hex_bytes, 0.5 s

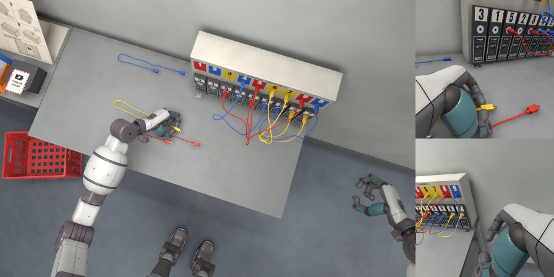R 496 1024 -25, -57 80 17, 38 7 92, 13, tips 24 35 133, 26 82 135, 9 55 93. L -152 1285 246, 53 80 -26, -44 0 -90, 1, tips 25 -43 132, 28 -72 134, 9 -56 79. Base. Camera 1286, -1 99 15, 100 1 0

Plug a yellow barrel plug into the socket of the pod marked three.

800800800800800800E3E8008008008008008008008008008CE8006E3800800800FFB7FC81D80E7F77EE81380080F82F800800800
